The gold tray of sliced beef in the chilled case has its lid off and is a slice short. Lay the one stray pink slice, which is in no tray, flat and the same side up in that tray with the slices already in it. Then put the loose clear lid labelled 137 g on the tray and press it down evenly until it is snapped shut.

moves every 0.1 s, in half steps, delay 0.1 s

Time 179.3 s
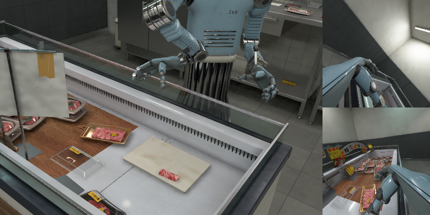C530 R496651559472571436411506546108t516523626i525655627m507655627r489656622l472656603e503573536 L599638539414503449449498586108t516477626i525345627m507345627r489344622l472344603e627638669

hold
Ri499500500m500498500
Ri497500500m499478502r500488503l500497502
Ri494500500m498444491r499453501l502470515
Ri493500500m500428471r500421477l507429508
Rm502441455r501425450l509413472
Ri497500500r502458453l504440447
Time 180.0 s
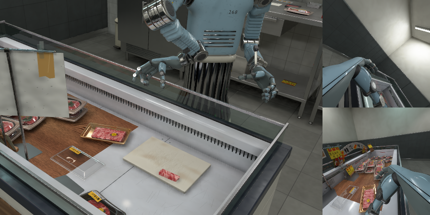C530 R496651559471571436411506546078t516522627i517655627m506579600r489576601l478583610e503573536 L599638539414503449449498586108t516477626i525345627m507345627r489344622l472344603e627638669

Rr501488477l501479457
Rt500500499m500497494r501499496l500498480
Rt500499499m500499498r501499497l501500494
Rt500499500r501499497l501499496
Rt500498499i500498500r500499496
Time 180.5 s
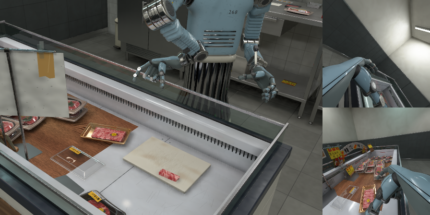C530 R496651559471571436411506546070t516525627i516655627m507569582r490564575l479561565e503573536 L599638539414503449449498586108t516477626i525345627m507345627r489344622l472344603e627638669

R500496494504496500500t500506501i500488500r500500497l501500499
R499490482508490503500t500510502i500488500
R501484468512482505500t500511500i500488500
R501478458517476507500t500511500i500488500
R504484450519472508500t500511499i500488500
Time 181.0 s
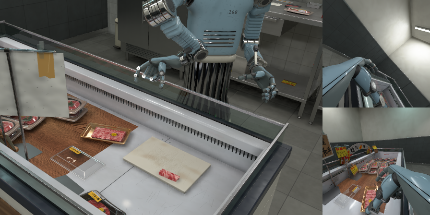C530 R496648554476575439407501537054t516534628i516641627m507569582r491563572l479561563e503570536 L599638539414503449449498586108t516477626i525345627m507345627r489344622l472344603e627638669

R506494446519470508500t500507500i500488500
R511510443521470508500i500488500
R517524439521472508500i500489500
R521534437519472508500t500504498i500495500
R523536438519470508500t500509500i500497500
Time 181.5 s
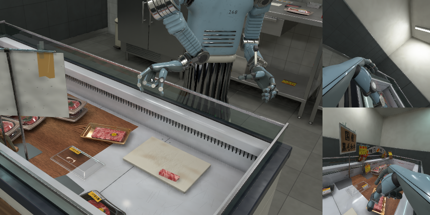C530 R500652537486586451401488507036t516543628i516621627m507569582r491563572l479561563e508564535 L599638539414503449449498586108t516477626i525345627m507345627r489344622l472344603e627638669

R523536438521470508500t500512500
R523538438521470508500t500512500
R521538437520470506500t499500500i500497500m500499499r500500499l501500499
R523538438520470506500t499499500i500497500m500499496r500500496l501500497e508512499
R523538438520470506500t499501500i500499500m500499499r500500499l501500500e492522501
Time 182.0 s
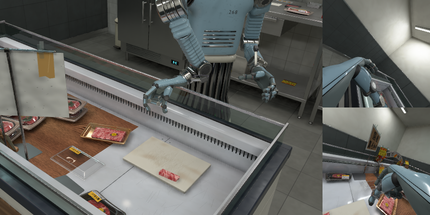C530 R506663520491594466404482476025t517552628i516618627m507569581r491563571l480561562e513566534 L599638539414503449449497586108t516477626i525345627m507345627r489344622l472344603e627638669

R523540438521470508500t499505500i500499500m500499497r499500498l500500499e480532504
R523540438521472508500t500504500m500499496r499500497l500500498e475534506
R523538438520472506500t500504499i500502500m500500501r500500501l500500502e486528505
R523540438520470506500t500501500i500499500m500499500r500500501l501500502e494524504
R523540438520470506500t500503500i500502500m500500501r500500503e502522502
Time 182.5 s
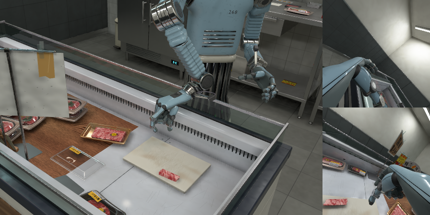C530 R512674504491598483416484448021t517557628i516618627m507570581r491563571l479561562e510575535 L599638539414503449449497586108t516477626i525345627m507345627r489344622l472344603e627638669

R523542438520470506500t499502500l501500501
R523548440520472506500
R520556447518474505500
R518562455516478505500
R513560465512482503500
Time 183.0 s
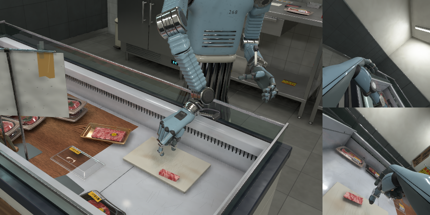C530 R518689489487599499433490427020t517558628i516620627m506570581r491563572l480561563e516583535 L599638539414503449449497586108t516477626i525345627m507345627r489344622l472344603e627638669

R510552475508486501500e503550512
R507542483506490500500e497544514
R505532488504492500500e503532510
R502518494502496500500e504518504
R500508500
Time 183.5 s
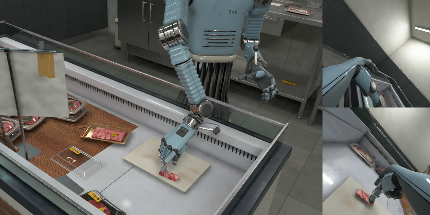C530 R520698484485599504440494420020t517558628i516620627m506570581r491563572l480561563e517592538 L599638539414503449449497586108t516477626i525345627m507345627r489344622l472344603e627638669

hold
hold
hold
R500504502498494498500
R498506502496486496500
R498508504496482494500
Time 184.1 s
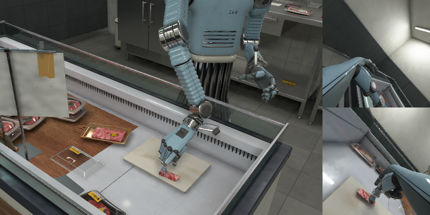C530 R520699484486599503441494419020t517558628i516620627m506570581r491563572l480561563e517593538 L599638539414503449449497586108t516477626i525345627m507345627r489344622l472344603e627638669

R498510506495482492500
R498516506497484492500
R498518504496486494500
R500524504498490496500
R500528502
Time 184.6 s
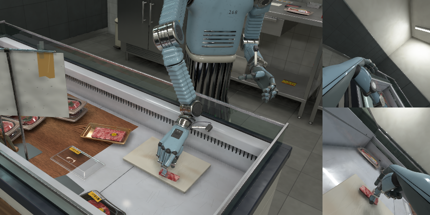C530 R519704485492600497455494411020t517558628i516620627m506570581r491563572l480561563e512595539 L599638539414503449449498586108t516477626i525345627m507345627r489344622l472344603e627638669

R502524500
R500516500
R500508500
R500504502
hold
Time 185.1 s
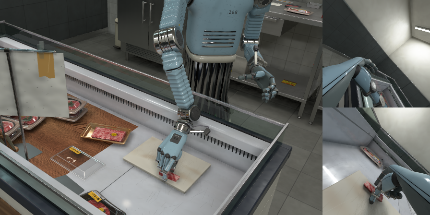C530 R519708485493600497456494410020t517558628i516620627m506570581r491563572l480561563e513598540 L599638539414503449449498586108t516477626i525345627m507345627r489344622l472344603e627638669

hold
R500500502
R500498502t499504499i500495500
R500498500
Rt500505499i500495500
Rt500505499i500495500
Rt500505499i500495500
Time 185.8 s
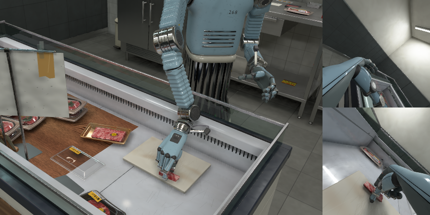C530 R519708485493600497456494411013t517562627i516614627m506570581r491563572l480561563e513598540 L599638539414503449449498586108t516477626i525345627m507345627r489344622l472344603e627638669

Rt499505499i500495500
Rt499505502i500495500
Rt499505500i500495500
Rt499506499i500495500
Rt499503500i500499500
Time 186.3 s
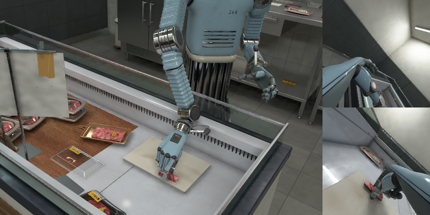C530 R519708485493600497456494411002t517570628i516608627m506569581r491563572l480561563e513598540 L599638539414503449449498586108t516477626i525345627m507345627r489344622l472344603e627638669

Rt499502500i500498499m501499498r500500498l501500498
Ri500497499m501499496r500499496l501500496
Rm501499496
Rt498502499i501492499m501499496r500500496l500500497
Rt498503498i501493500m501499496r500500497l500500497
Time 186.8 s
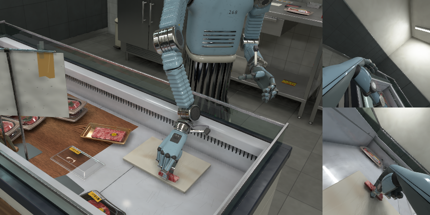C530 R519708485493600497456494411000t518573627i516607627m507567581r491562569l480561559e513598540 L599638539414503449449498586108t516477626i525345627m507345627r489344622l472344603e627638669

hold
Rm501500496r499501497l501500498
hold
R500498502
R500496502
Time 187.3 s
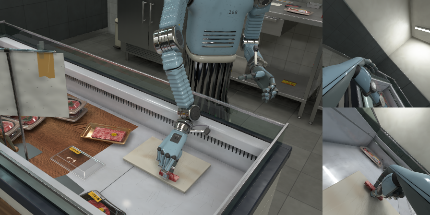C530 R519708485493600497456494411000t518574626i516605627m507565580r491562565l479561556e513598540 L599638539414503449449498586108t516477626i525345627m507345627r489344622l472344603e627638669

R500494500m501500497r500501498l501500499
R500490500
R500486500
R498480498
R498466500500508500500
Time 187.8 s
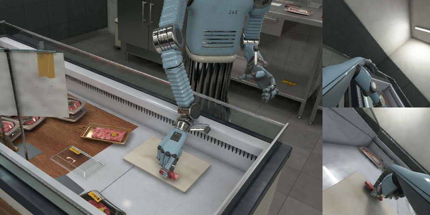C530 R519705485493600497456494411000t518574626i516605628m506564580r491563563l479561555e511595539 L599638539414503449449498586108t516477626i525345627m507345627r489344622l472344603e627638669

R494454506500516500500
R472456524500524500500
R446468544500528500500
R427484556500530500500
R421496564502528500500
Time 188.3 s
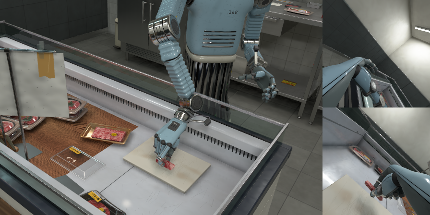C530 R511695491493600498439494421000t518574626i516605628m506564580r491563563l479561555e504586538 L599638539414503449449498586108t516477626i525345627m507345627r489344622l472344603e627638669

R419500566502528500500
R419500566500528500500
R419500566500526500500
R419502566502526500500
R419502566502526500500e458492519
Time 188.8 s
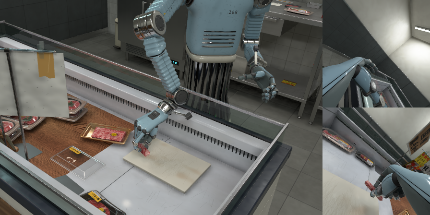C530 R489695510493600500421495439000t518574626i516605628m506564580r491563563l479561555e491585543 L599638539414503449449498586108t516477626i525345627m507345627r489344622l472344603e627638669

R420500566502528500500e450496526
R420500566502528500500e439500537
R419500564500526500500
R419498564500526500500
R420500566500526500500
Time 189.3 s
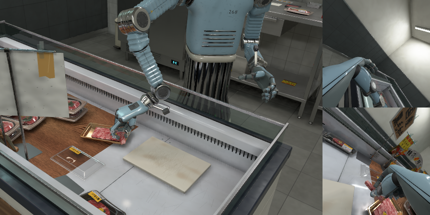C530 R469695526494600502409495458000t518574626i516605628m506564580r491563563l479561555e479584550 L599638539414503449449498586108t516477626i525345627m507345627r489344622l472344603e627638669

R420500566502528500500
R421500564502528500500e450494544
R421498562500526500500
R423500562500524500500
R433504555500524500500
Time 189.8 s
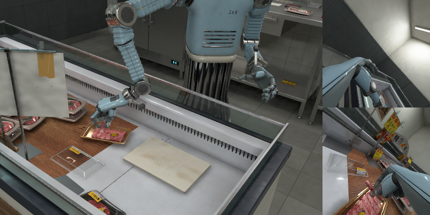C530 R447695544495600504402496483000t518574626i516605628m506564580r491563563l479561555e466582561 L599638539414503449449498586108t516477626i525345627m507345627r489344622l472344603e627638669

R446510544500522500500
R466522527500520500500
R481530515502518500500
R494530506502514500500
R500524500500510500500
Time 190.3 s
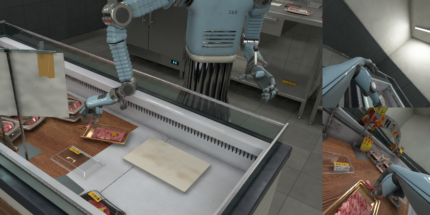C530 R434700554497600506400496503000t518574626i516605628m506564580r491563563l479561555e463585565 L599638539414503449449498586108t516477626i525345627m507345627r489344622l472344603e627638669

R502514500
hold
hold
hold
hold
R498502500500496500500
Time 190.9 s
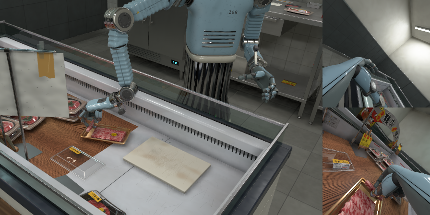C530 R434704554497600506400496508000t518574626i516605628m506564580r491563563l479561555e465588564 L599638539414503449449498586108t516477626i525345627m507345627r489344622l472344603e627638669

R498506500500494500500
R498510500500494500500
R498512500
R500512502500498500500
R500508502i500497499m501500498
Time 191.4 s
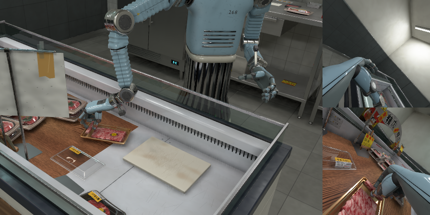C530 R434706554497600506400496504000t518574626i516605628m506564580r491563563l479561555e465590565 L599638539414503449449498586108t516477626i525345627m507345627r489344622l472344603e627638669

R500504500t499500500i500499500m500500499l501500500
Rt500499500i500501500m500500499l500501500
Rt500497500i500503500m500500499l499500500
Rt500496502i500505500l500499500
Rt499497501l501499500
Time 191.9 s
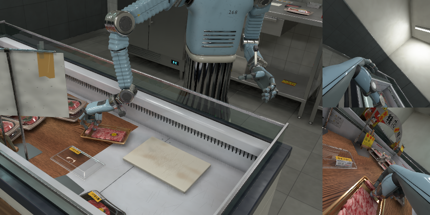C530 R434707554497600506400496503000t519571627i516608628m506564580r491563563l478561555e466591565 L599638539414503449449498586108t516477626i525345627m507345627r489344622l472344603e627638669

Rt499496500i500502500m501502500r500500503l501500502
Rt498495500
Rt499499499l501500502
Rt499501499r500500502l501500502
Rt500505498m500499500
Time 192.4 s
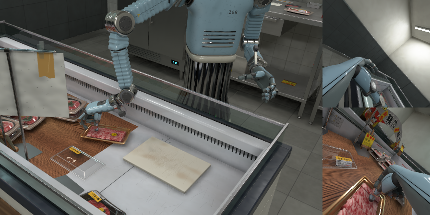C530 R434707554497600506400496503008t518564628i516610628m507567581r491563566l479561557e466591565 L599638539414503449449498586108t516477626i525345627m507345627r489344622l472344603e627638669

Rt499503499
hold
hold
R500474500498496498500
R498450496500494496500t499495500i500506500r500500501l501500501
R495446484509492491500t499483501i500517500m500501500r500500503l500500502
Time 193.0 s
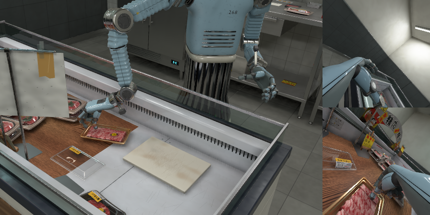C530 R434701554498600505400498501006t518566627i516611628m507567581r491563567l479561559e463586566 L599638539414503449449498586108t516477626i525345627m507345627r489344622l472344603e627638669

R494458469517488483500t499477501i500528500
R493478457526488480500t499470500i500532499m500501501r499500503l500500502e490464505
R492494453528492480500t499474499i500526499l501500502e502486494
R492502453530492480500t500483499i500517499e513500483
R492502451528490480500t499486498
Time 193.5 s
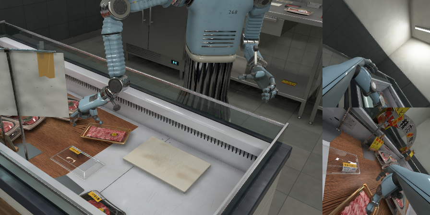C530 R432696544514595528401516494064t517530628i516652627m507568582r490563571l479561562e462578565 L599638539414503449449498586108t516477626i525345627m507345627r489344622l472344603e627638669

R494502451524486478500
R494502453516482475500
R491502459504478474500
R491500467494476473500t501500500
R490500471490476473500t500501500
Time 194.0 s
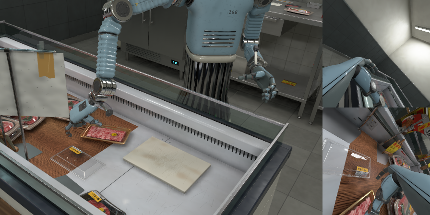C530 R431696533529586541410540480073t516522626i516655627m507568582r490563571l479561562e463579564 L599638539414503449449498586108t516477626i525345627m507345627r489344622l472344603e627638669

R492500471488476475500
R490500471486478475500
R492500471486478475500
R490500471484478477500
R492500471481478480500
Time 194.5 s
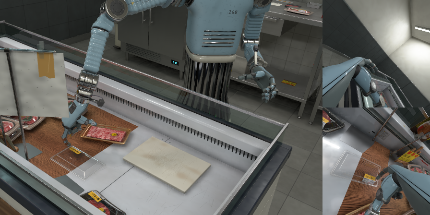C530 R429696524541583538429555456072t516523626i516655627m507568582r490563571l479561562e459582571 L599638539414503449449498586108t516477626i525345627m507345627r489344622l472344603e627638669

R494500475475482488500
R495500482468488497500
R499500486463492505500
R505502488463496507500e496480500
R509502491469498506500e512478471
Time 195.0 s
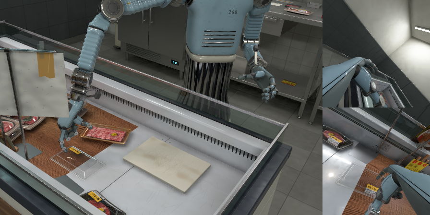C530 R428697518539590520436542436072t516523626i516655627m507568582r490563571l479561562e455583577 L599638539414503449449498586108t516477626i525345627m507345627r489344622l472344603e627638669

R505500490474498504500e521486462
R499498490475498506500
R501500492473498506500
R499500490469498508500e499524510
R501504490469496508500e497534518
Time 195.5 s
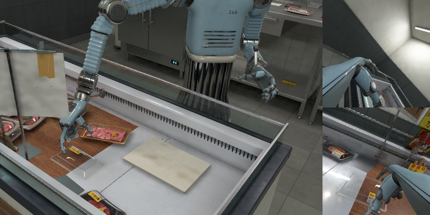C530 R428697514533594494436518425072t516523626i516655627m507568582r490563571l479561562e458583571 L599638539414503449449498586108t516477626i525345627m507345627r489344622l472344603e627638669

R501506490471498506500
R501516482478496502500
R496524476486494501500
R498526476492494499500
R497522482496496500500
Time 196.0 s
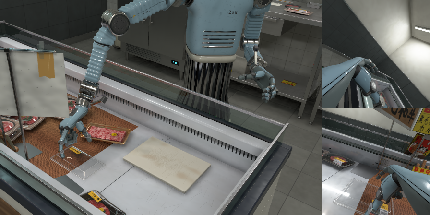C530 R428701509532592479439503421072t516523626i516655627m507568582r490563571l479561562e460593573 L599638539414503449449498586108t516477626i525345627m507345627r489344622l472344603e627638669

R499512490498498500500
hold
hold
hold
hold
